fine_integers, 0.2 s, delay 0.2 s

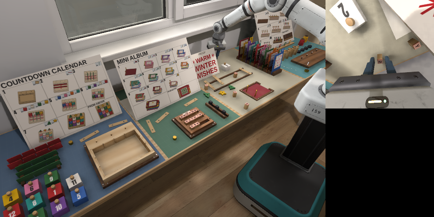R -104 -711 775, -11 -14 -98, 79 -61 0, 30. Base. Camera 1018 -24 1416, -51 -56 -65, -72 69 -3
-10423,-71146,77515,27392,13458,-2475,2970,0,0,0

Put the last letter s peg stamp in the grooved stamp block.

-10442,-71160,77426,27375,13455,-2490,670,4,-3,1
